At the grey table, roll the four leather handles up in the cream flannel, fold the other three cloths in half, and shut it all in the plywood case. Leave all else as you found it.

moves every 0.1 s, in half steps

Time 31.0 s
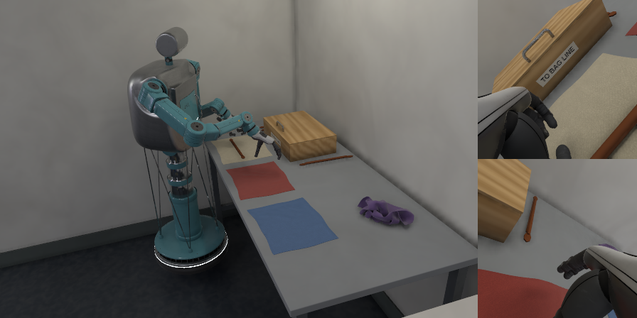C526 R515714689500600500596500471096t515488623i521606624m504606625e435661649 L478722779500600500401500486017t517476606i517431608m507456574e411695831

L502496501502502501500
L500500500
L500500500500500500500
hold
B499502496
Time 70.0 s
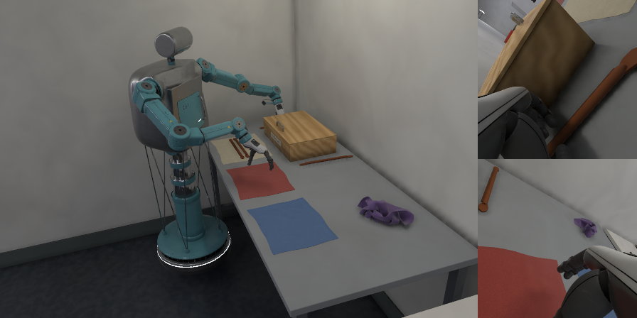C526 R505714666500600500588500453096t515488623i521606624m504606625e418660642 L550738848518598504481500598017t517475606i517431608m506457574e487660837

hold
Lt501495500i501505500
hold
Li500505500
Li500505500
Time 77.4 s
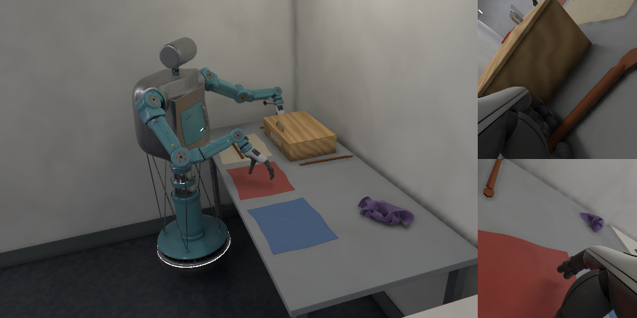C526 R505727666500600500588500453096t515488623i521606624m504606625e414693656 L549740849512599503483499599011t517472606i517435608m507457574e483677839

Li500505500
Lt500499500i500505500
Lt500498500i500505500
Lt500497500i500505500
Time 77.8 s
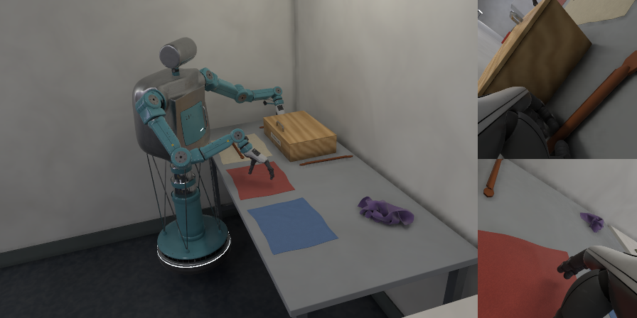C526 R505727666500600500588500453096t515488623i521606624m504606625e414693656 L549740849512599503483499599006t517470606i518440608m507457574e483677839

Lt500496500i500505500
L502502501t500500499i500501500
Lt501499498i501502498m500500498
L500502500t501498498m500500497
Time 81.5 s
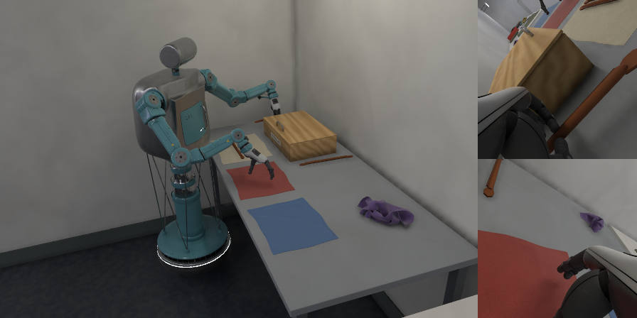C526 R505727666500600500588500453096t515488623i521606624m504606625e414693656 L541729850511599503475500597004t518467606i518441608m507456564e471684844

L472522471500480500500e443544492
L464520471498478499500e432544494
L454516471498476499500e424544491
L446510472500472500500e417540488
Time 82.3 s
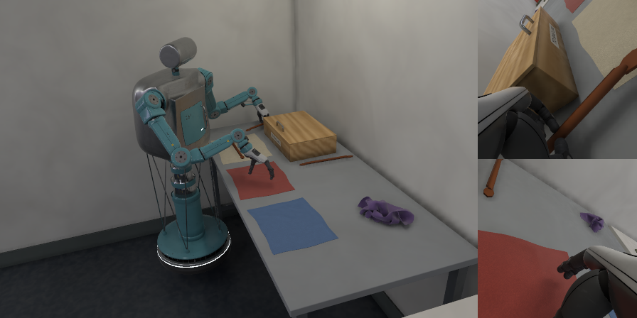C526 R505727666500600500588500453096t515488623i521606624m504606625e414693656 L519732839510599508439500580004t518467606i518441608m507456564e438700839

L433476482499472502500e415504494
L438472483499474502500e423498492
L444472485499476502500e430492493
L451474488500480500500e440490497
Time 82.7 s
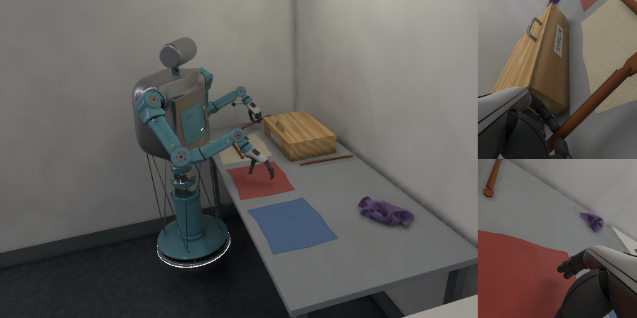C526 R505727666500600500588500453096t515488623i521606624m504606625e414693656 L506726836508599509425500566004t517467606i519441608m507456564e422700837

L460476490500484500500e451490498
L470480490500488500500e464490498
L480486493497492500500e477492498
L490494497e488496499
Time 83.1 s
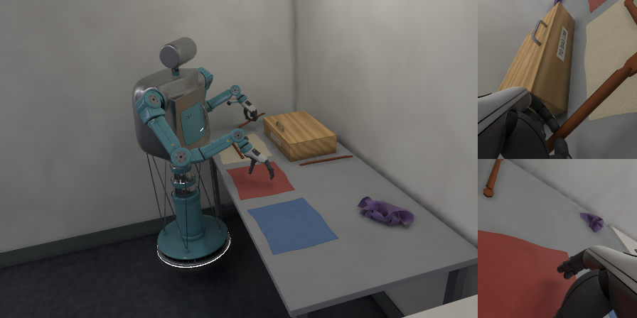C526 R505727666500600500588500453096t515488623i521606624m504606625e414693656 L500722834508599509420500560004t517467606i519441608m507456564e413698837

hold
L500500500500500500500
hold
hold
R490488480500498500500
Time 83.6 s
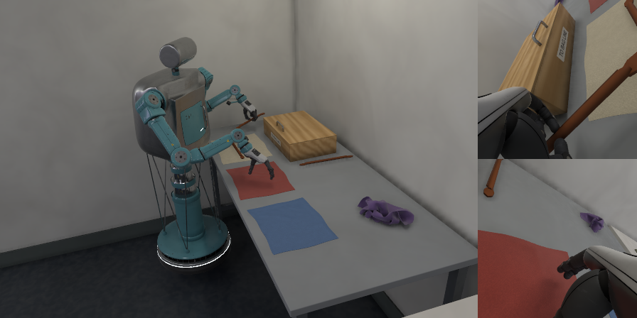C526 R505727666500600500588500453096t515488623i521606624m504606625e414693656 L500722834508599509420500560004t517467606i519441608m507456564e413698837

R482472457500496500500
R475460436500494500500
R471452426500492500500
R467448420500490500500
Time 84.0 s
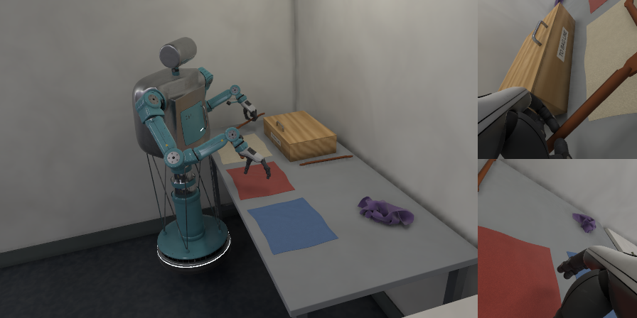C526 R499718652500600500591500458096t515488623i521606624m504606625e409690647 L500722834508599509420500560004t517467606i519441608m507456564e413698837

R466448419500490500500
R461452418500490500500
R456456422499490502500
R445464426499488502500
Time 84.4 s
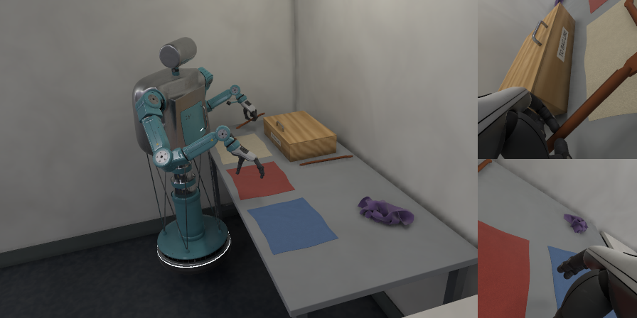C526 R490708635500600499594500465096t515488623i521606624m504606625e400684636 L500722834508599509420500560004t517467606i519441608m507456564e413698837

R434472431499486502500
R425480434499486502500 L500500500502500501500
R421484438497486500500
R419488442498486499500
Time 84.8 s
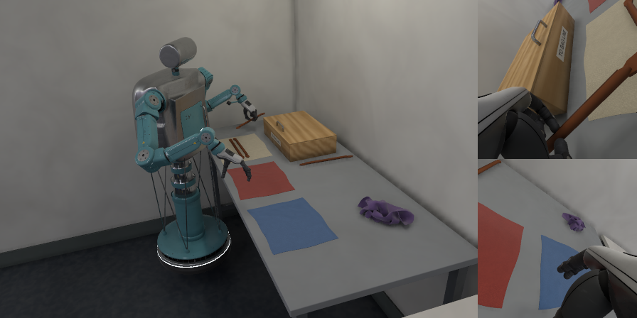C526 R474704621500600498597499475096t515488623i521606624m504606625e384678628 L500722834507599510420500560004t517467606i519441608m507456564e413697837

R418492443499486502500
R414494445499486502500
R412496447499486502500
R411498448497486500500
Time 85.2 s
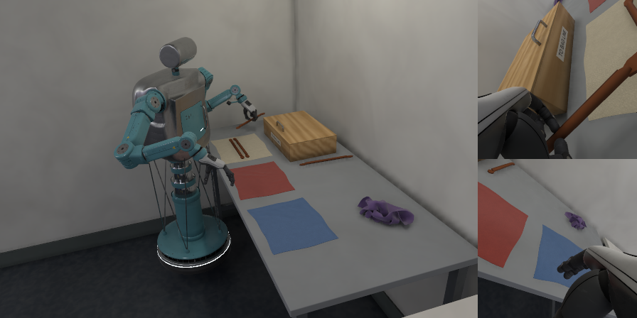C526 R456702609500600496599499486096t515488623i521606624m504606625e365669624 L500722834507599510420500560004t517467606i519441608m507456564e413697837

R413498450497486500500
R416498449499486502500
R418496449499486502500e443462510
R417498450497486500500e452508524
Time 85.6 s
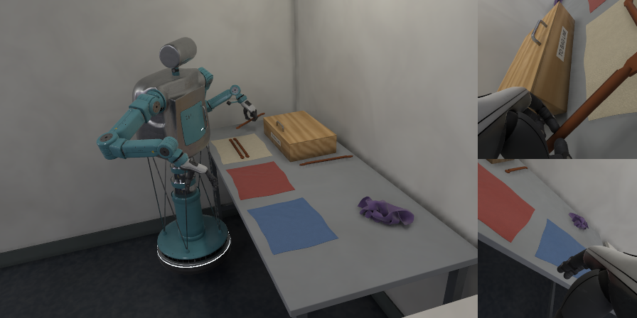C526 R438701598501600494600499496096t515488623i521606624m504606625e349657624 L500722834507599510420500560004t517467606i519441608m507456564e413698837

R412500451497486500500e462536531
R408500449498486503500
R408500449498486503500
R411500448498486503500
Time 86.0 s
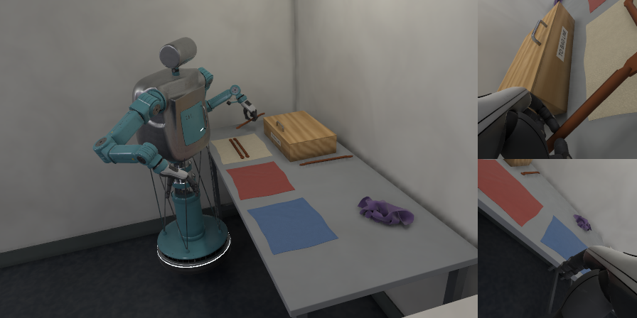C526 R420701587502600492600499507096t515488623i521606624m504606625e341663631 L500722834507599510420500560004t517467606i519441608m507456564e413698837

R413502450498486503500
R430502460498488503500
R452502474500492503500
R474502488
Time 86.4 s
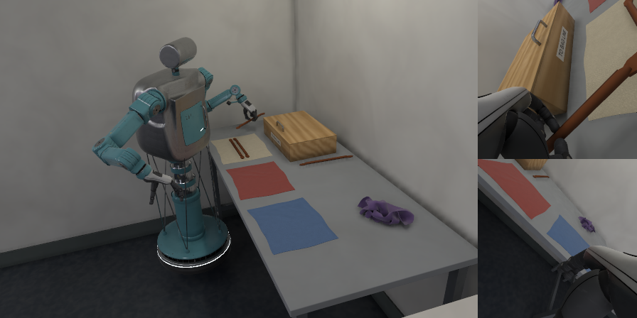C526 R407701580502600491599499515096t515488623i521606624m504606625e340664632 L500722834507599510420500560004t517467606i519441608m507456564e413698837

hold
hold
hold
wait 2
L501500498 B500500501
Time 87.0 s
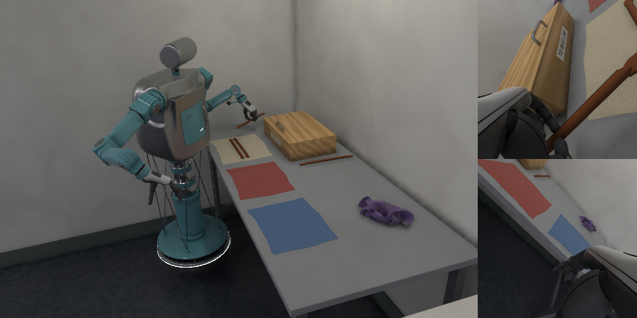C526 R406701580501600491599500515096t515488623i521606624m504606625e340664632 L500722834507599510420500560004t517467606i519441608m507456564e413698837

L505500496 B500499503
L506498495500502500500 B500498504
L508498493 B500498506
L510500493500504500500 B501498507
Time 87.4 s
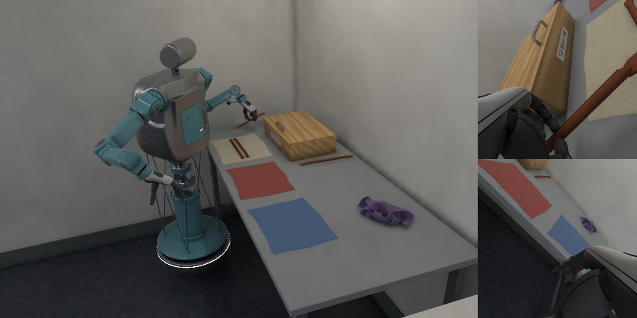C526 R409701579501600492599500516096t515488623i521606624m504606625e341664631 L500722834507599510420500560004t517467606i519441608m507456564e413698837

L513502492 B501498508
L514500491500504500500 B500497510
L516498489498506499500 B500496512
L517498488498506499500 B501496513
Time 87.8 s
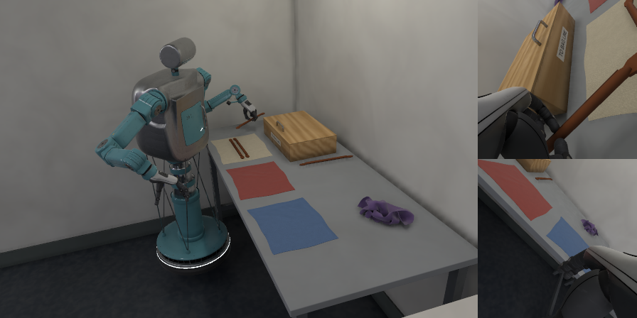C526 R414701579502600492598500519096t515488623i521606624m504606625e345664628 L500722834507599509420500560004t517467606i519441608m507456564e413698838

L521500486500506500500 B501496513
L524502485500506500500 B501495514
L522500484500506500500 B501495516
L523498482501508498500 B501495518
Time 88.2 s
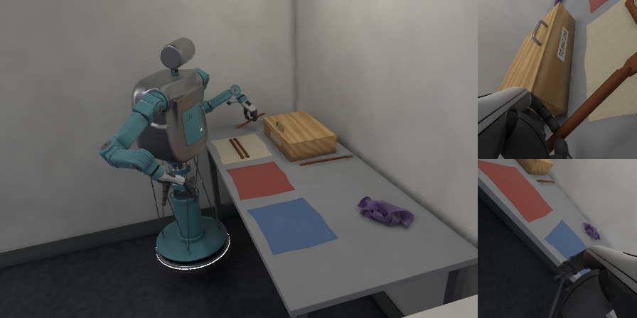C526 R421701578502600492597500524096t515488623i521606624m504606625e350664624 L500722834507599510420500560004t517467606i519441608m507456564e413698838

L526500482500508500500 B501494518
L527500480500508500500 B501494519
L528500479500508500500 B501494520
L530500480500508500500 B501494521
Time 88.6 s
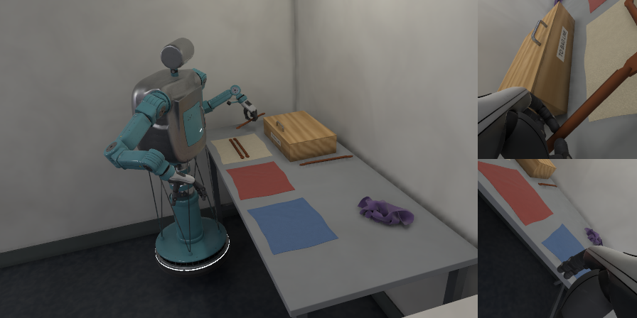C526 R431701577502600492595500530096t515488623i521606624m504606625e357664619 L500722834507599510420500560004t517467606i519441608m507456564e413699839

L530500480500510500500 B501493521
L530498477500510500500 B501493522
L531500476498510499500 B501493523
L534500478498510499500 B501493523
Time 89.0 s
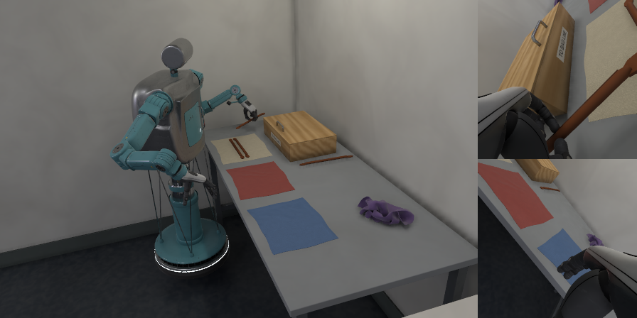C526 R442701577503600492593500536096t515488623i521606624m504606625e365664614 L500722834507599509420500560004t517467606i519441608m507456564e413699839

L534500478500510500500e537504500 B501492523
L534498475501510498500 B501492523
L532500474500510500500 B501493524
L532500477500510500500 B502493524
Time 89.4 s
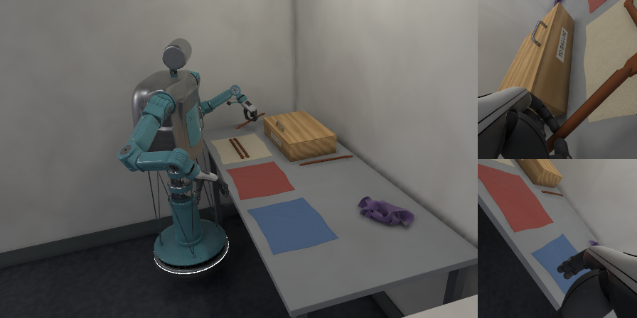C526 R454701578504600492590500543096t515488623i521606624m504606625e374664609 L500722833507599510420500560004t517467606i519441608m507456564e413699838

L534500478500510500500 B502492524
L534500475500510500500 B501492524
L534498475500510500500 B501493524
L532500477498510499500 B501493523
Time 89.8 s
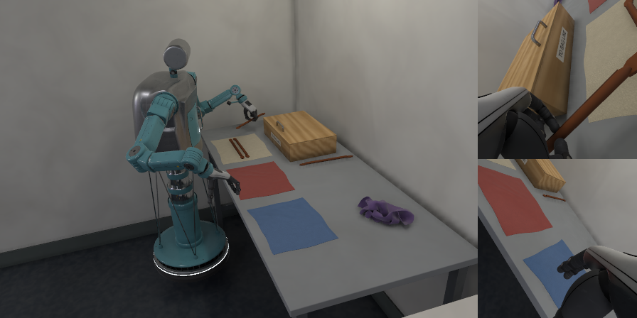C526 R466701580504600493587500550096t515488623i521606624m504606625e384664605 L500722833507599510420500560004t517467606i519441608m507456564e413698838

L534500478498510499500 B501493523
L532498477501510498500 B501493522
L531498478501510498500 B501493522
L530500480500508500500 B501493521
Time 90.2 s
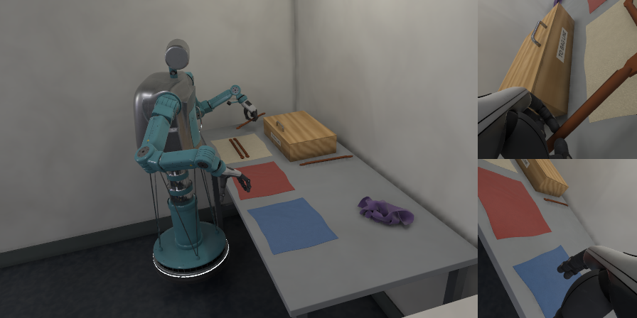C526 R477701583505600493583500556096t515488623i521606624m504606625e393664601 L500722833508599510420500561004t517467606i519441608m507456564e413697837

L528500479500508500500 B501493521
L527500480500508500500 B501494520
L526500482498508499500 B501494519
L526500482498508499500 B501494518
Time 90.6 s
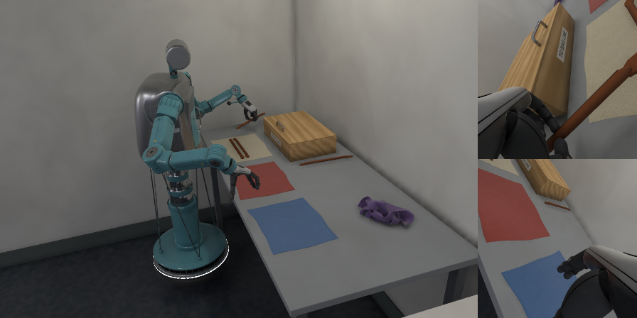C526 R486701585505600493579500561096t515488623i521606624m504606625e402664599 L500722833507599509420500560004t517467606i519441608m507456564e413697835

L523500482500508500500 B501495517
L522500484500506500500 B501495516
L521500486500506500500 B501495515
L521500486500506500500 B501496514
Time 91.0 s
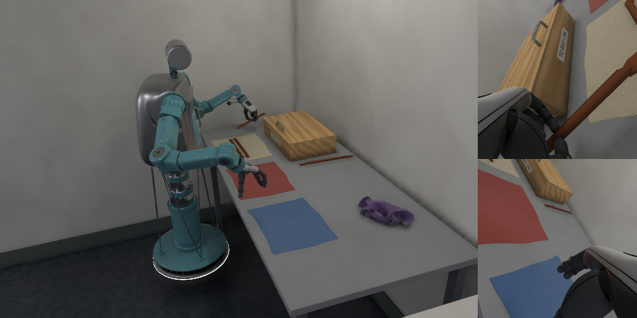C526 R494701588505600493576500565096t515488623i521606624m504606625e409664597 L500722833507599510420500560004t517467606i519441608m507456564e413696834

L517500488500506500500 B501497512
L516498489 B501497511
L513500490500504500500 B500497510
L512500491500504500500 B500497508
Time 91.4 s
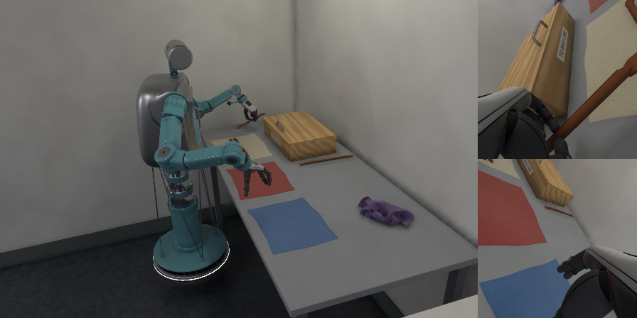C526 R499701590506600494574500567096t515488623i521606624m504606625e414664597 L500722833507599510420500560004t517467606i519441608m507456564e414696833

L510500493500504500500 B500497507
L509500494 B500498506
B500499504
R500500500 L501500498 B501499502
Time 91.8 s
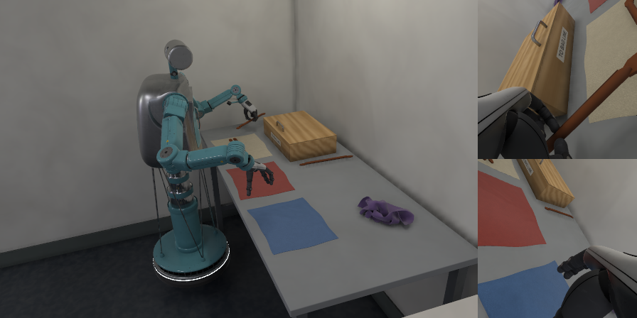C526 R501701591506600494573500568096t515488623i521606624m504606625e416664596 L500722833507599510420500560004t517467606i519441608m507456564e414696832

L501500498
L503500500500502500500
hold
hold
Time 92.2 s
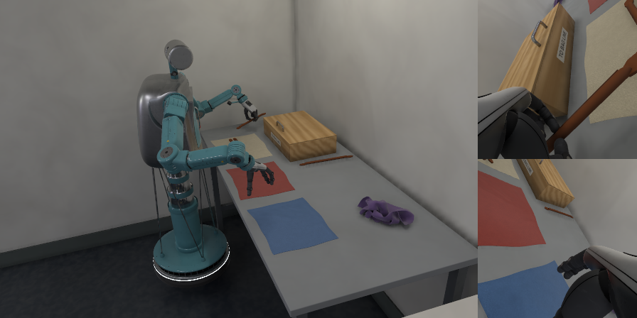C526 R501701591506600494573500568096t515488623i521606624m504606625e417664596 L501722833507599510421500561004t517467606i519441608m507456564e414696832

hold
L494502485500492500500
L484504471500484500500
L476504455500478500500
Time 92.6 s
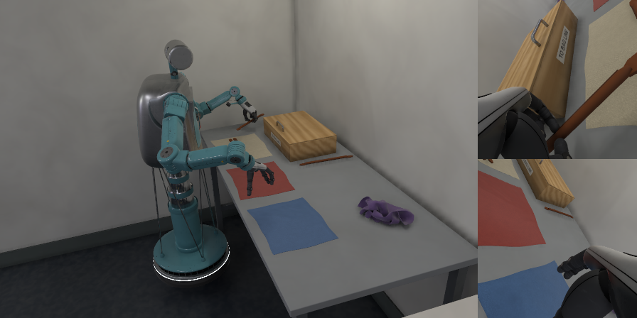C526 R501701591506600494573500568096t515488623i521606624m504606625e417664596 L499723829507599510416500555004t517467606i519441608m507456564e412697830

L472506447500474500500
L470508443500472500500
L470508443500472500500
L470508443500472500500
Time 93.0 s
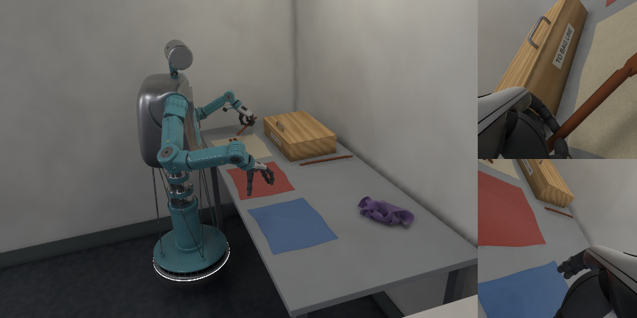C526 R501701591506600494573500568096t515488623i521606624m504606625e417664596 L492724817505599511407500536004t517467606i519441608m507456564e404703823

L472508441500472500500e475528444
L473508440499472502500t501499499
L474508441500470500500
L474508438500470500500
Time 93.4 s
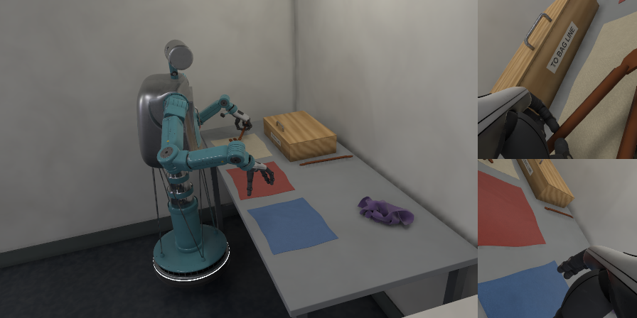C526 R501701591506600494573500568096t515488623i521606624m504606625e417664596 L486726804502599512401500515004t518468606i519441608m507456564e399709811

L476508435500472500500
L478508433500472500500e485510454
L478510433502472501500e489504474
L479510432502472501500e496502485
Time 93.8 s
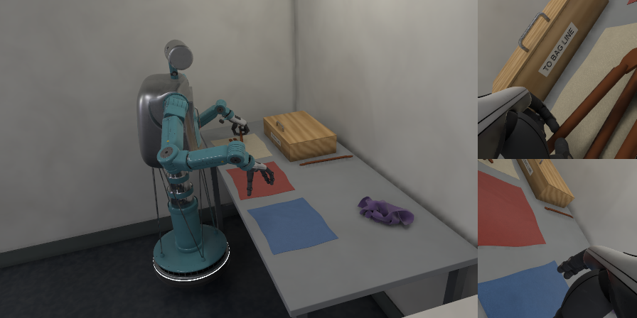C526 R501701591506600494573500568096t515488623i521606624m504606625e417664596 L481728790499599512400500494004t518468606i519441607m507456564e395711800

L479510432499472502500e504502485
L480516433499472502500e508504486
L484522435500474500500e511504488
L489524452500484500500e511502498
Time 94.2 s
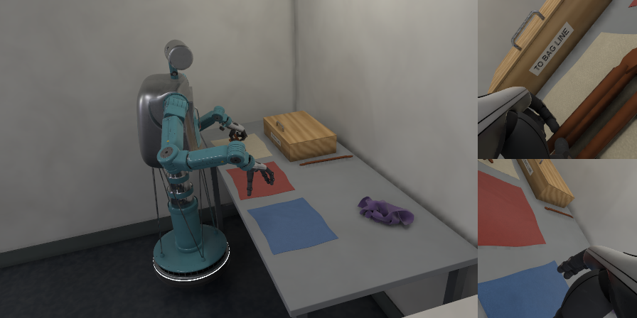C526 R501701591506600494573500568096t515488623i521606624m504606625e417664596 L478732776497599512403500475004t518468606i519441607m507456564e396712797

L496524472500492500500e504500501
L498516489
hold
hold
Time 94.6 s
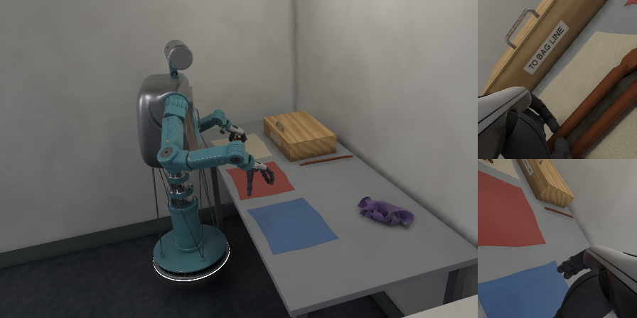C526 R501701591506600494573500568096t515488623i521606624m504606625e417664596 L477734774496599512404500473004t518468606i519441607m507456564e397712797

hold
L501502498498502499500
L501506496500504500500
hold
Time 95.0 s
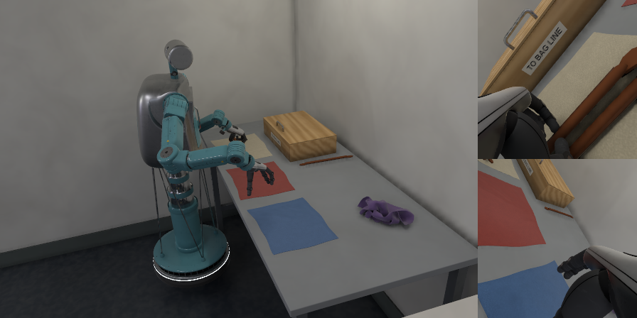C526 R501701591506600494573500568096t515488623i521606624m504606625e417664596 L477735773497599512403500475004t518468606i519441607m507456564e397712798

L501502498
hold
hold
Lt499499500
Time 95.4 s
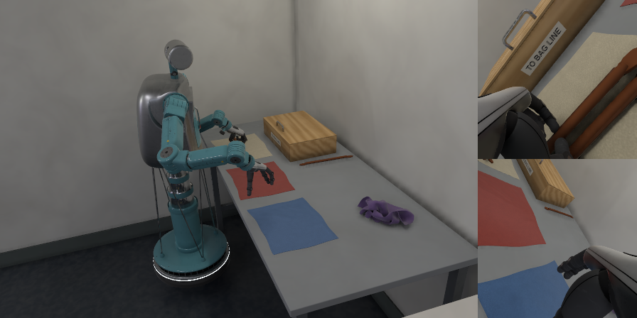C526 R501701591506600494573500568096t515488623i521606624m504606625e417664596 L477735773497599512403500475004t518468606i519441607m507456564e397712797

Lt500499500i500501500
Lt500501500i500499500
Lt500502500
Lt500503499i500498499
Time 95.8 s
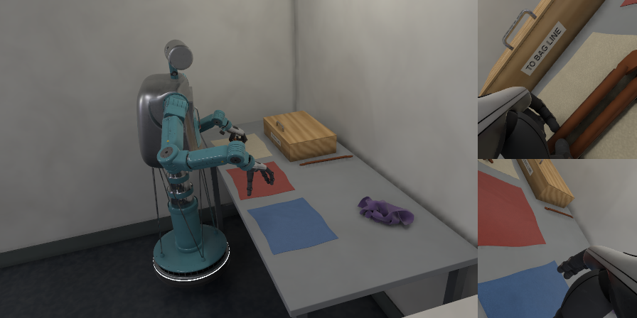C526 R501701591506600494573500568096t515488623i521606624m504606625e417664596 L477735773497599512403500475006t518469607i518440608m507456564e397712797

Lt500503500i500498500
Lt499506501i499493500m500500502
Lt499505500i499492500m500501505
Lm500501507
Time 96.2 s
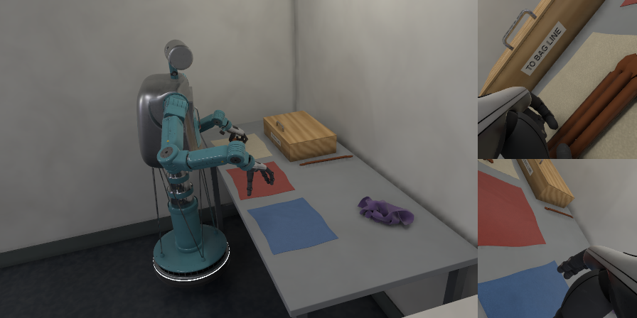C526 R501701591506600494573500568096t515488623i521606624m504606625e417664596 L477735773497599512403500475016t518475607i518433607m507457568e397712797

Lm500500506
Lm500500505
hold
hold
hold
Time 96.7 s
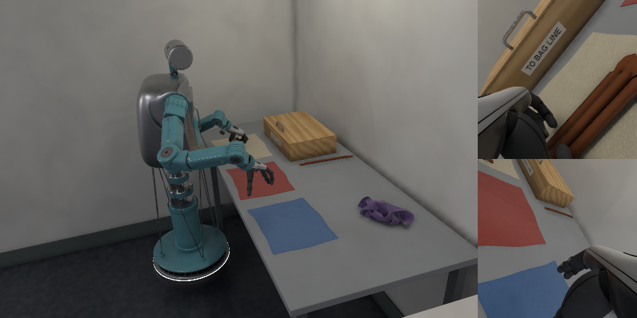C526 R501701591506600494573500568096t515488623i521606624m504606625e417664596 L477735773497599512403500475017t517476606i517431607m507457574e397712797

L500480500
L500456503498500499500
L508438513494504498500
L516430525491506498500
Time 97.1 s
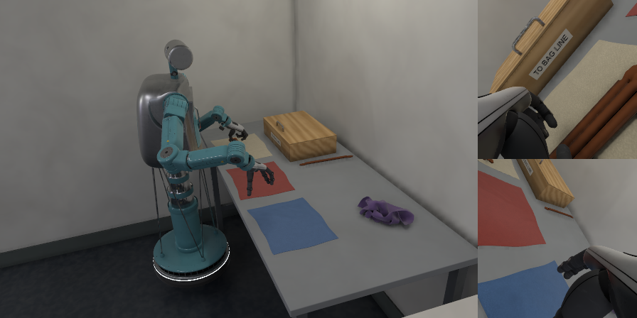C526 R501701591506600494573500568096t515488623i521606624m504606625e417664596 L478727774498599510403500476017t517476606i517431607m507457574e400712797

L520426530488508499500
L520430533487508498500
L515446526490506497500
L511464518493504500500
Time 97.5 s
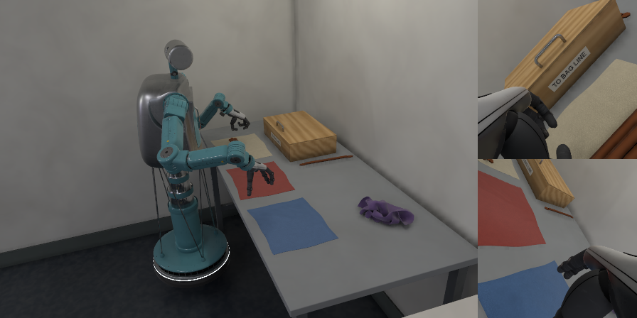C526 R501701591506600494573500568096t515488623i521606624m504606625e417664596 L482713780500600502402500481017t517476606i517431607m507457574e408711800

L506480509
L503494502498500499500
L500500500
hold
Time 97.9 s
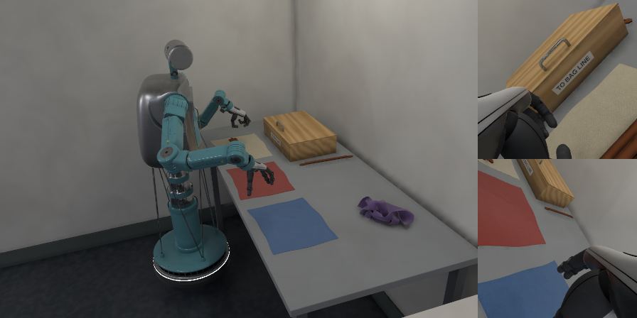C526 R501701591506600494573500568096t515488623i521606624m504606625e417664596 L483711781500600500402500482017t517476606i517431607m507457574e410711800

L500500500
Rm500499500
Ri498500500m500485500
Ri496500500m500453485
Ri495500500m501445465
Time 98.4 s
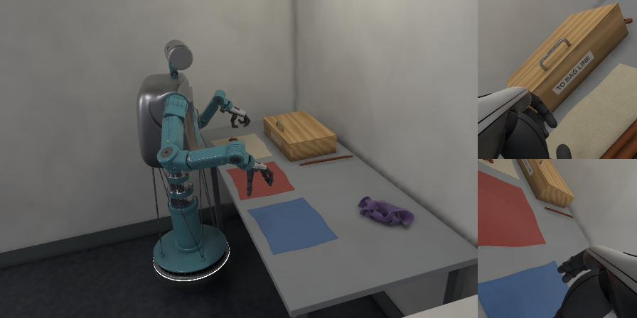C526 R501701591506600494573500568093t515488623i519606624m504587624e417664596 L483711781500600500402500482017t517476606i517431607m507457574e410711800

Rm502457453
Ri498500500m502481464
hold
Rm501499494
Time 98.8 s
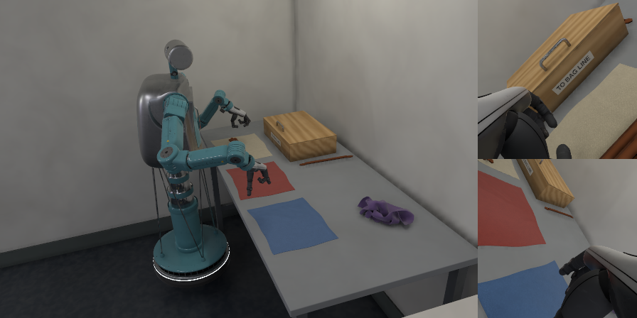C526 R501701591506600494573500568071t515488623i516605624m506544577e417664596 L483711781500600500402500482017t517476606i517431607m507457574e410711800

Rm500500498
B500499502
B500497509
B499494518
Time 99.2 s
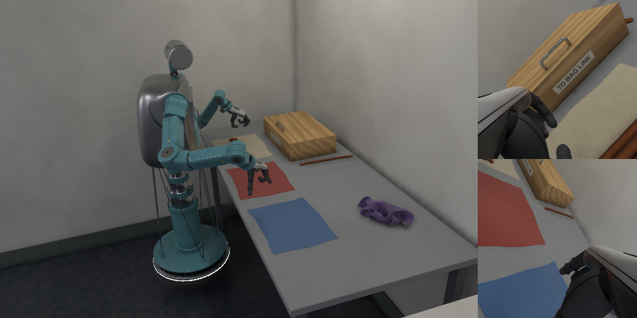C526 R503701592506600494572500569072t515488623i516605624m506544575e418664596 L482711782500600500402500481017t517476606i517431607m507457574e409711800

B499491528
B499488537
B498486545
B498483553
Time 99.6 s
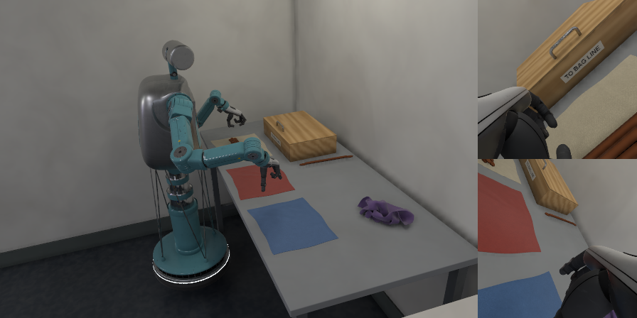C526 R517701600506600494564500577072t515488623i516605624m506544575e432664595 L475711786500600500405500470017t517476606i517431607m507457574e401711796

B498481559
B498479565
B498477570
B498476574
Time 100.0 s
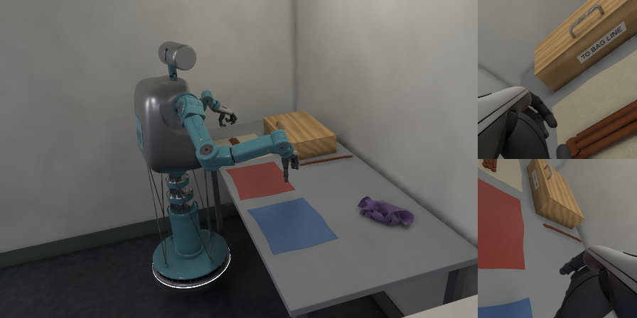C526 R540701618507600496548500588072t515488623i516605624m506544575e458664596 L462711792500600500413500451017t517476606i517431607m507457574e387711787

B498475576
B498475578
B498475578
B498475577
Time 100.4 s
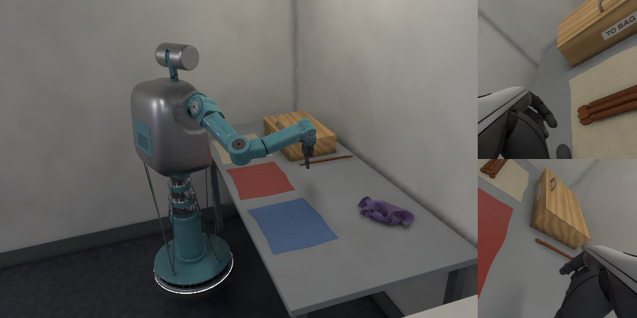C526 R562701645508600498525500597072t515488623i516605624m506544575e488664605 L445711796500600500427500432017t517476606i517431607m507457574e373711773

B498476575
B499477572
B499478567
B498480562
